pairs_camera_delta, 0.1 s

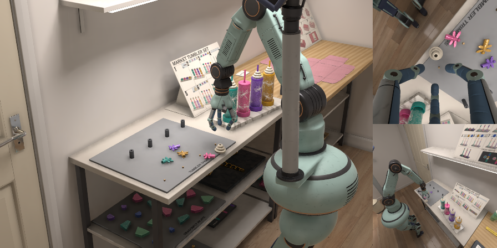R 147 7 2102, 1 90 44, -90 -18 39, 49, tips 0 -32 147, 28 16 147, -28 16 147. Base. Camera 1057, 0 -90 -44

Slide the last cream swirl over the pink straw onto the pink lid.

position x=+0 y=+41 z=+6 rotation rx=+0.1 ry=-0.7 rz=-0.2 thumb thumb_x=+0 thumb_y=+0 thumb_z=+0 index index_x=+0 index_y=+0 index_z=+0 middle middle_x=-1 middle_y=+1 middle_z=+0
